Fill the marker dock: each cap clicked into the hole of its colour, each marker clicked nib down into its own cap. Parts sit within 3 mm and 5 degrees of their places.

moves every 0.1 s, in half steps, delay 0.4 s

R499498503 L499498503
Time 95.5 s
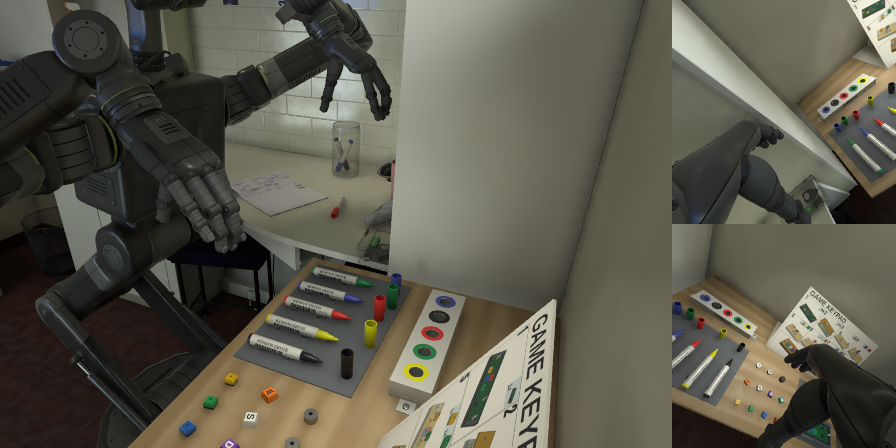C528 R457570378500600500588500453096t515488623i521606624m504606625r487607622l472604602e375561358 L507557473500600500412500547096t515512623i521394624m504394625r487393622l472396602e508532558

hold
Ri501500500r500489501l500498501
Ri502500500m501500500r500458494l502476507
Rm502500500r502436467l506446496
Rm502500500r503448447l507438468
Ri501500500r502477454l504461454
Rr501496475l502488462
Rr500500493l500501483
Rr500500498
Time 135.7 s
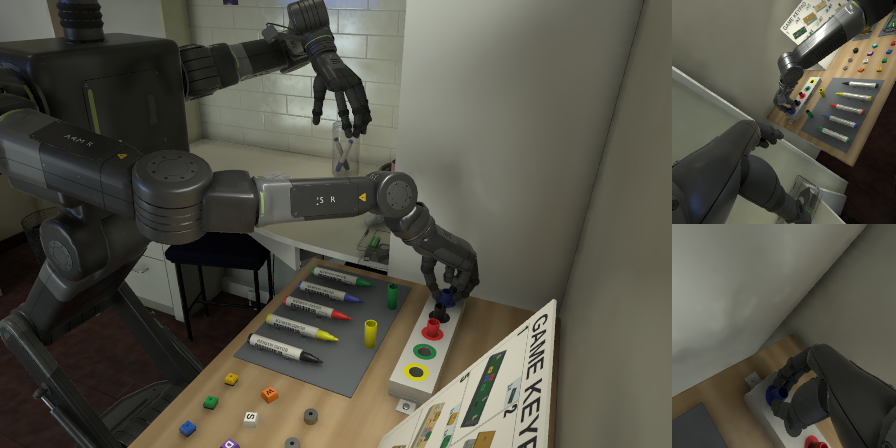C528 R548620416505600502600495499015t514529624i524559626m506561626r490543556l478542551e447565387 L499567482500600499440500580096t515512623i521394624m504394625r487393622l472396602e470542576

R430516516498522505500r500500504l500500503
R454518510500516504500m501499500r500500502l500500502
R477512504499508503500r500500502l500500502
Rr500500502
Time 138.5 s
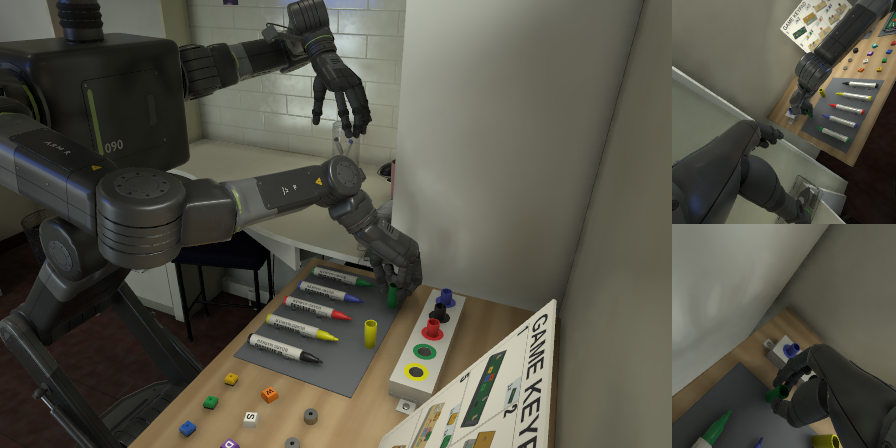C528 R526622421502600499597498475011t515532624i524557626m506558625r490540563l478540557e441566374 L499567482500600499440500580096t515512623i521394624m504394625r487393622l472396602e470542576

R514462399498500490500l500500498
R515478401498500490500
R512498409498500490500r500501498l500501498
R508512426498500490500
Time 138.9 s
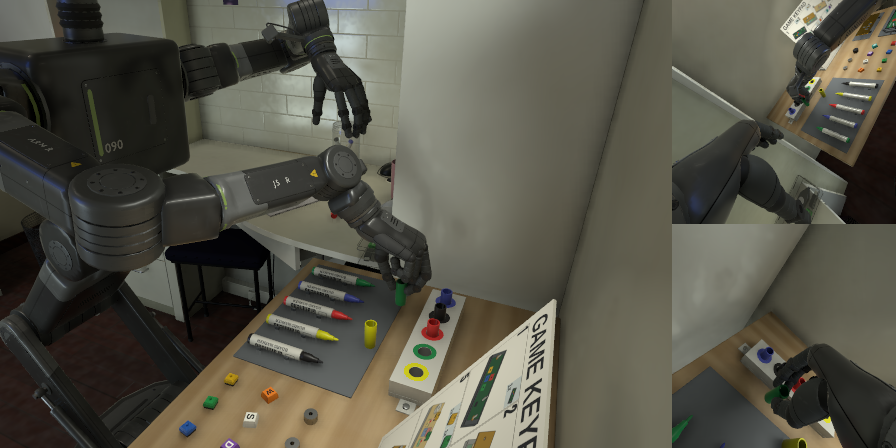C528 R528614411506600498596493475011t515532624i524557625m506558625r490540561l479540555e439563368 L499567482500600499440501580096t515512623i521394624m504394625r487393622l472396602e470542576

R506522449497500493500
R500522471r499501499l500501499
R500514489499500498500
R498504496
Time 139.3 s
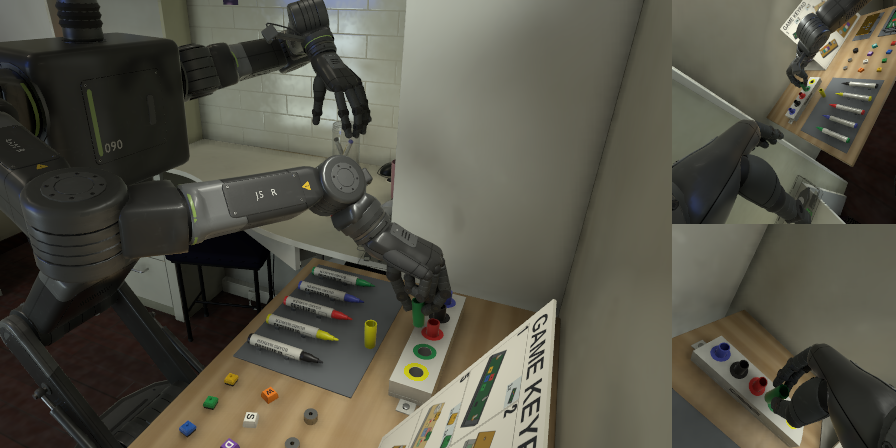C528 R531610392513599497596487475011t515532624i524557625m506558625r490540558l479541553e433560359 L499567482500600499440500580096t515512623i521394624m504394625r487393622l472396602e470542576

Rr500501499
hold
hold
R497506499498500496500
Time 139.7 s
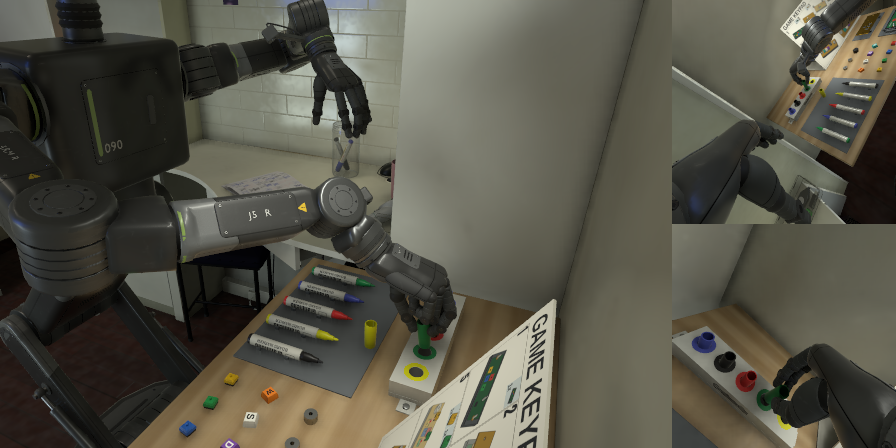C528 R532614385516599495595483475011t515532624i524557625m506558625r490542557l478542551e430563357 L499567482500600499440500580096t515512623i521394624m504394625r487393622l472396602e470542576

R497516499
R497520499498500496500
R499514498
R497510499500500500500
R497506499502500504500e506492504
R502504499503500512500
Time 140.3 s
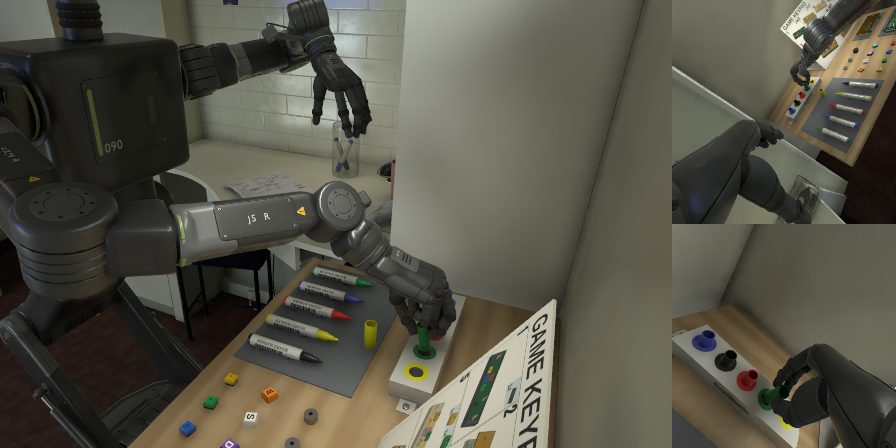C528 R532616385518598495595482475011t515532624i524557625m506558625r490542556l478542551e430564357 L499567482500600499440500580096t515512623i521394624m504394625r487393622l472396602e470542576

R505502498506500517500
R504500498505500515500
hold
R498496501
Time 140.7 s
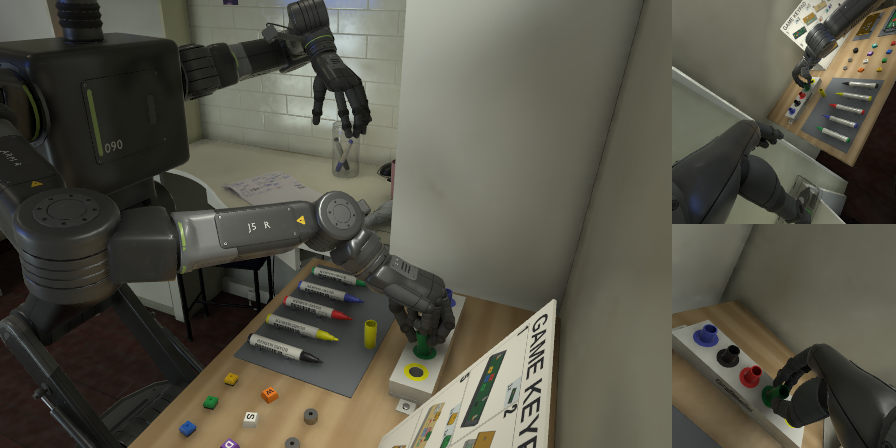C528 R532618385517598495595482475011t515532624i524557625m506558625r490542556l478542551e430565357 L499567482500600499440500580096t515512623i521394624m504394625r487393622l472396602e470542576

hold
hold
R501506497502500504500t501515495i498493497m500493497r500501500
R504514498502500510500i498492497
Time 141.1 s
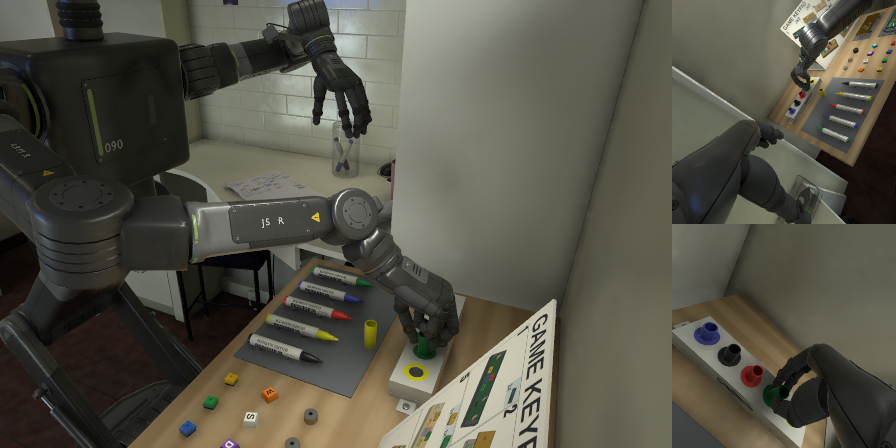C528 R533619385508600497596491475011t515532624i524557625m506558625r490542556l478542551e433563360 L499567482500600499440500580096t515512623i521394624m504394625r487393622l472396602e470542576

R502522499t501516495
R500520500
R497520497
R495522498t501517495m499492497
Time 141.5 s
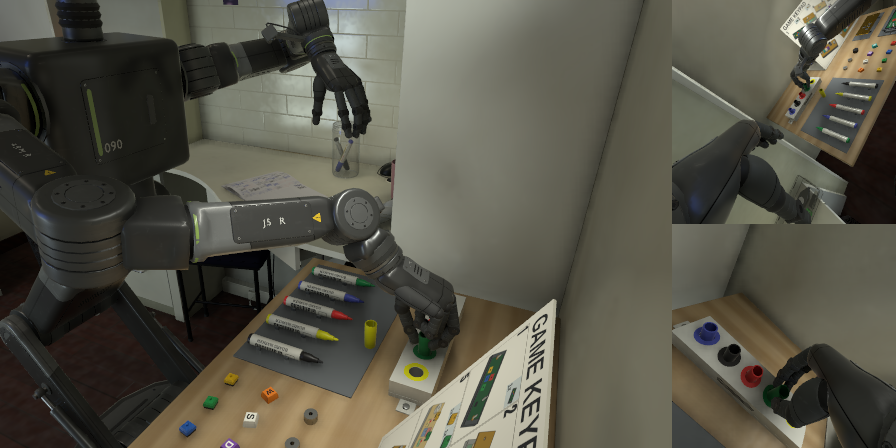C528 R533620384507600498597493475011t515532624i524557625m506558625r490543556l478542551e433563360 L499567482500600499440501580096t515512623i521394624m504394625r487393622l472396602e470542576

Rt502519494i498491497m499491496
R497520499t502521492i498490496m499490495
Rt502522492i498489496m500489495
hold
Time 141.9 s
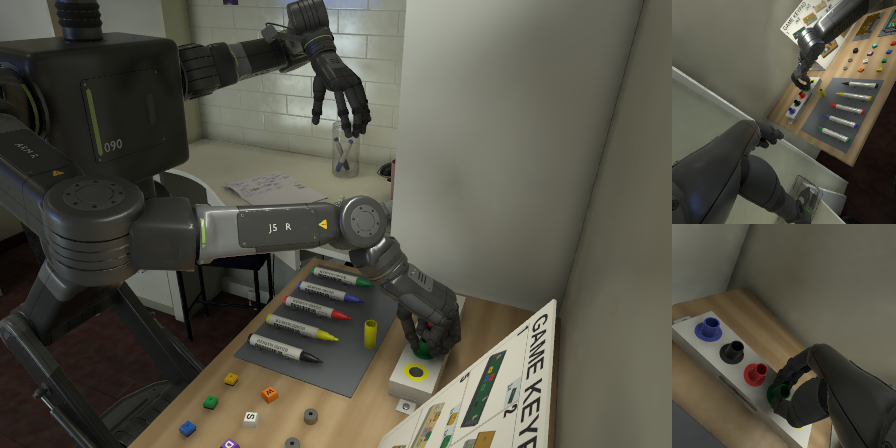C528 R534622385504600498597495475010t515532624i524557625m506558625r490543556l478542551e435564363 L498567482500600499440501580096t515512623i521394624m504394625r487393622l472396602e470542576

hold
R497506497
R497494497
R497492499
hold
R497494499
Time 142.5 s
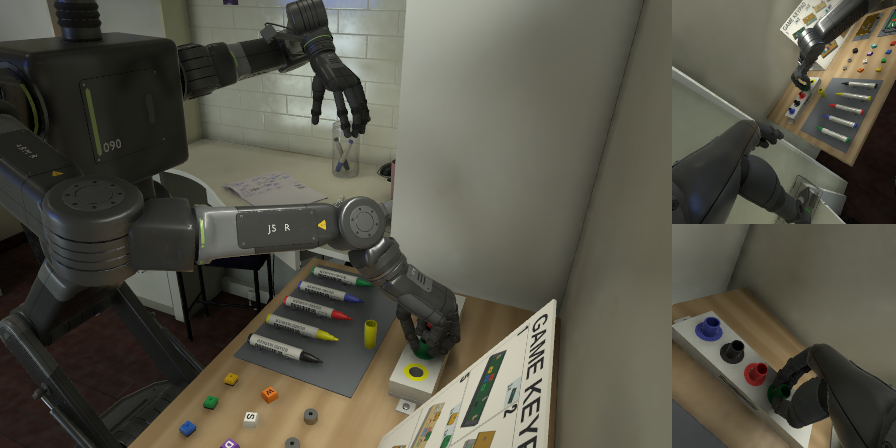C528 R534623385505600498597495475010t514532624i524556625m506558625r490543556l478542551e435565363 L498567483500600499440501580096t515512623i521394624m504394625r487393622l472396602e470542576

hold
hold
R497496499t501511497i499494498m500494498
Rt499500500i500499500m500499500
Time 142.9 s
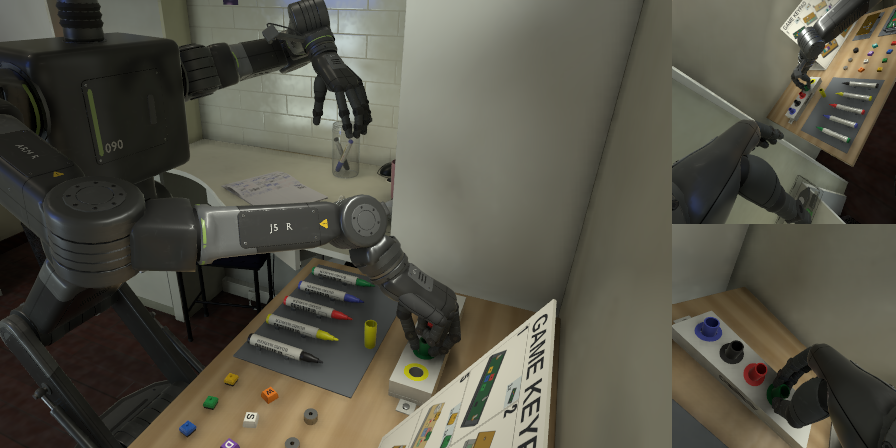C528 R534622385504600498597496475010t514532624i524557625m506558625r490543556l478542551e435564362 L499567482500600499440500580096t515512623i521394624m504394625r487393622l472396602e470542576

Rt500499500i500501500m500501500
R496490500t500499500i500502500m500502500
R490476502t500499499i500502499m500502499
R482462508501500502500t500498499i500502499m500502499
R461456520t500492500i500510499m500509499r500498503l501498502e486476473
R441460533t500487500i500517499m500514498r500499503l500499503e478478466
R425478543501500502500t501488501i499516501m500514499r500498507l501498506e474490466
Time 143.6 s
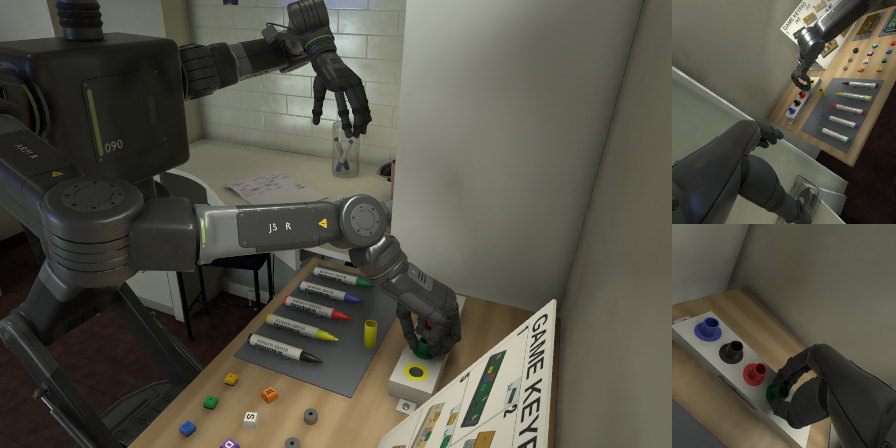C528 R533622384504600498597496475014t514530624i524559626m506560626r490543556l478542551e434564362 L499567482500600499440500580096t515512623i521394624m504394625r487393622l472396602e470542576

R422500542t501493500i499509500m500508500l500500504e472504471
R436516533502500504500r500500504l500499502e478510481
R459518521r500500502l500500502
R480514509r500500502
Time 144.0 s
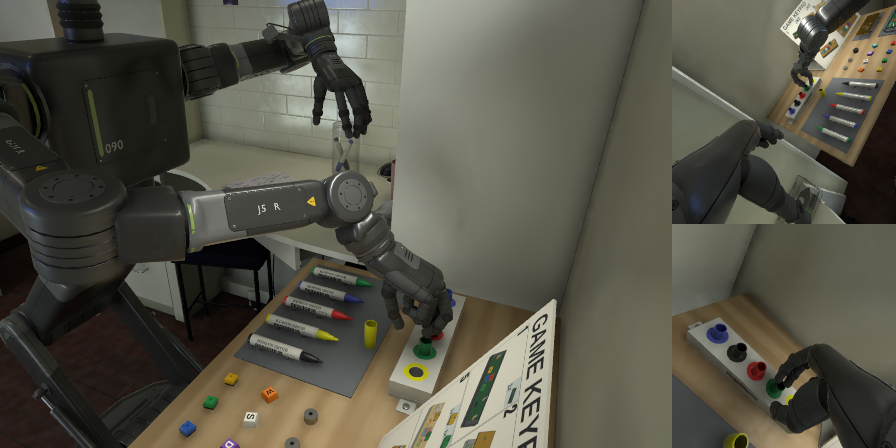C528 R527614388503600499597496475030t514524624i525568625m506569625r490542558l478541553e431560357 L499567482500600499440500580096t515512623i521394624m504394625r487393622l472396602e470542576

hold
Rl500500501
Rr500499501
hold
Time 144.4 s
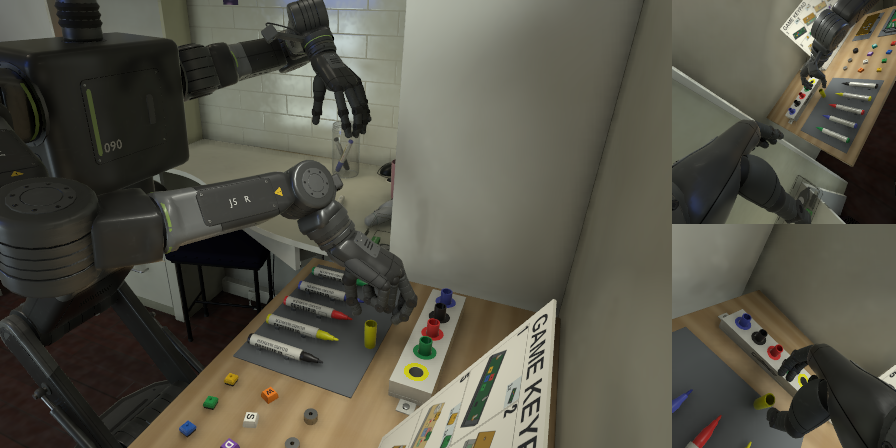C528 R515616395502600499597498475045t515517624i524577625m506578625r490541564l478540557e427561353 L499567482500600499440501580096t515512623i521394624m504394625r487393622l472396602e470542576

R498504501t500504500i500496500m500496500l501499501
R498514501
R497526499t500504500m500496500
R497530499502502499500t500503500i500497500m500496500
R497524499t500503500i500497500m500496500
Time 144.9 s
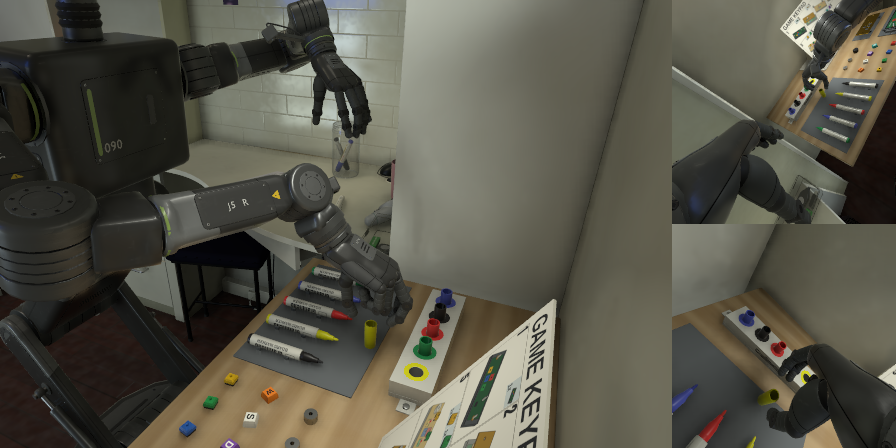C528 R514617395502600499597498475046t515517624i524577625m506578625r490540566l478540559e427562353 L499567482500600499440500580096t515512623i521394624m504394625r487393622l472396602e470542576

R498512501500500500500t500503500i500497500m500496500
Rt500503500i500497500m500496500
Rt500503500i500497500m500496500
Rt500503500i500497500m500496500
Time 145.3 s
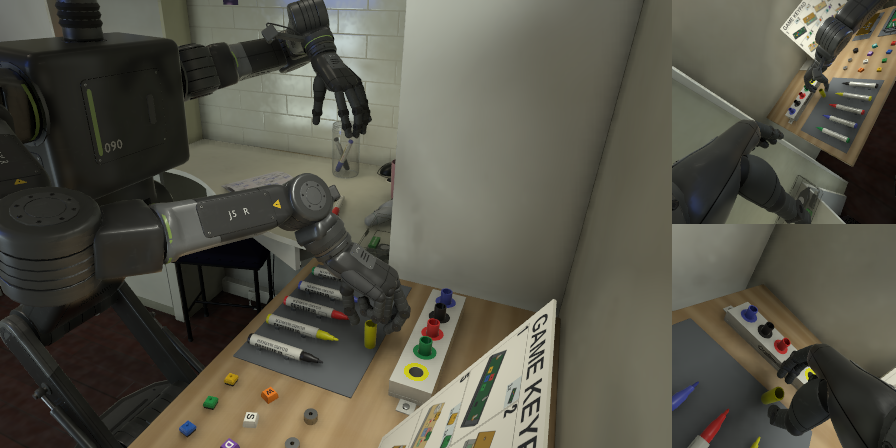C528 R514620395502600499597498475038t515521624i524574625m506573625r490540566l479539560e426564353 L499567482500600499440501580096t515512623i521394624m504394625r487393622l472396602e470542576

Rt499503500i500497500m500496500
Rt499503500i500497500m500496500
Rt500503500i500497500m500496500
R499498498t500503500i500497500m500496500
